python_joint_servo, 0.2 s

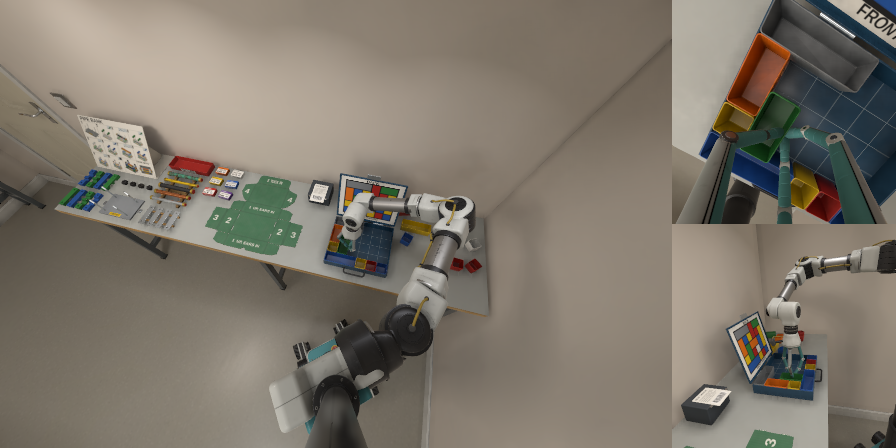R joints 92 62 -119 101 -95 60 -12, 455 -301 897, 2 3 -100, -62 -78 -4, 0, tips 0 -6 199, 4 4 199, -5 4 199. Torso joints 479. Base. Head -25 60. Camera 37 -39 1987, 45 -21 -87, -43 -90 0
arm.servo_j([1.597, 1.087, -2.082, 1.755, -1.653, 1.050, -0.213])
arm.gripper.move(0.000)
arm.move_thumb(0.000, -0.006, 0.199)
arm.move_index(0.004, 0.004, 0.199)
arm.move_middle(-0.005, 0.004, 0.199)
torso.move(0.479)
base.move(0.000, 0.000, 0.000)
head.move(-0.441, 1.053)

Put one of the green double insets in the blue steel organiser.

arm.servo_j([1.586, 1.080, -2.083, 1.751, -1.660, 1.039, -0.207])
arm.gripper.move(0.018)
arm.move_thumb(0.000, 0.012, 0.192)
arm.move_index(-0.015, -0.011, 0.189)
arm.move_middle(0.014, -0.009, 0.189)
